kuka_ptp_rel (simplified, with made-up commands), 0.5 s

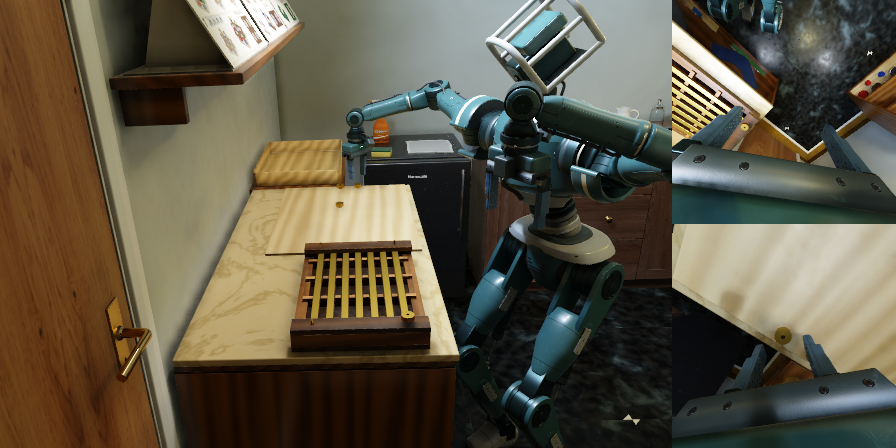R joints 68 113 -89 76 103 -74 32, 169 -720 63, 0 0 -100, 95 32 0, 52. L joints 122 57 -94 102 -68 108 -132, 410 281 300, -1 0 -100, 0 100 0, 110. Torso joints 378. Base. Camera 1159 986 708, -43 -81 -39, -88 48 -4

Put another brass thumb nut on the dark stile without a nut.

R: PTP_REL {A1 0.08, A2 -2.04, A3 -6.26, A4 -1.22, A5 1.83, A6 6.19, A7 -0.70}
R: GRIP(44.0)
